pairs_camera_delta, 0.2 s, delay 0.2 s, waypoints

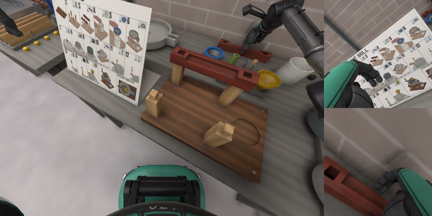R 436 -319 569, 1 47 88, 49 -77 41, 54, tips 15 12 124, 24 82 125, 6 81 125, -10 40 66, -21 39 59. L -329 -135 218, 10 25 96, -41 89 -19, 50, tips 15 -14 124, 24 -79 126, 6 -79 126, -10 -40 66, -21 -39 59. Base. Head 0 42. Camera 383, 0 -48 -88

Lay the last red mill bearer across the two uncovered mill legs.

R: position x=+0 y=+6 z=+11 rotation rx=-0.5 ry=-0.5 rz=+0.2 grip=+1 thumb thumb_x=+0 thumb_y=-1 thumb_z=+0 index index_x=+0 index_y=+1 index_z=+0 middle middle_x=+0 middle_y=+0 middle_z=+0 ring ring_x=+0 ring_y=+0 ring_z=+0 little little_x=+0 little_y=+0 little_z=+0 | L: position x=+0 y=+0 z=+0 rotation rx=+0.1 ry=+0.4 rz=-0.4 grip=+1 thumb thumb_x=+0 thumb_y=+0 thumb_z=+0 middle middle_x=+0 middle_y=+1 middle_z=+0 ring ring_x=+0 ring_y=+0 ring_z=+0 little little_x=+0 little_y=+0 little_z=+0 | base forward=+0 left=+0 turn_left=+0.0 | head pan=+0.2 tilt=+0.0
